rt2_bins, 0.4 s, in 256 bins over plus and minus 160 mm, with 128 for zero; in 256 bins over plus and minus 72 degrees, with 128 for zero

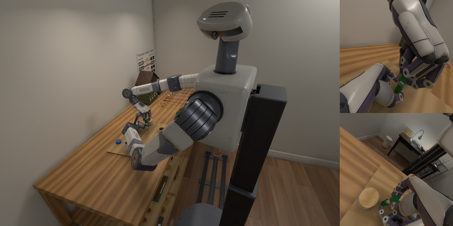R 573 -159 95, -1 0 -100, -99 -13 0, 12, tips 15 34 124, 24 60 125, 5 62 125, -10 43 56, -22 42 51. L 577 -151 37, -31 -75 -59, -93 38 0, 19, tips 15 -23 124, 15 -71 126, 7 -44 67, -10 -40 60, -22 -40 55. Base. Camera -70 616 711, 43 -75 -50, -87 -49 -1

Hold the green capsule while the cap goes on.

0 129 127 123 128 128 130 254 127 121 132 128 132 129 128 131 130 128 128 128 128 128 128 127 126 124 126 128 130 206 128 128 128 128 128 128 128 128 130 128 128 129 128 129 130 128 128 128
